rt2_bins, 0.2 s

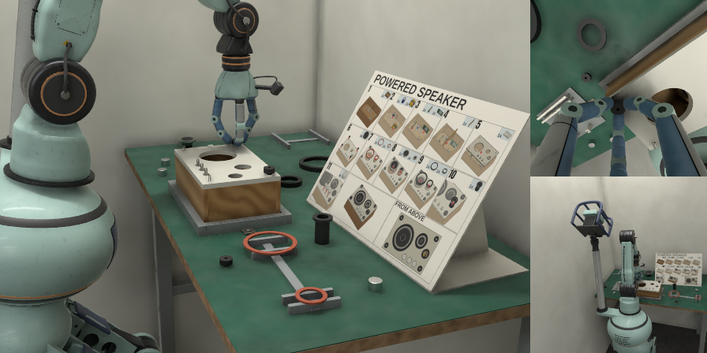R 322 45 111, -1 0 -100, -92 -38 0, 18, tips 0 -17 146, 14 8 145, -15 8 147. Base. Camera -87 -1248 481, 33 89 -32, 94 -34 0

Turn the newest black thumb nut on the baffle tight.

0 128 128 128 128 128 208 213 128 126 128 130 129 128 126 129 128 128 128 128
